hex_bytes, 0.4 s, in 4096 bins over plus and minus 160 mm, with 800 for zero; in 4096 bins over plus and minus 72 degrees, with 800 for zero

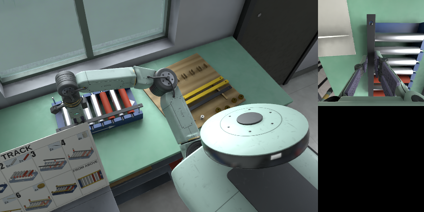R -280 969 596, 0 100 0, -38 0 92, 17. Base. Camera 1083, 4 81 58, 100 -5 0

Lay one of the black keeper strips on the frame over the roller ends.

7FA80584A803800804EC6800800800
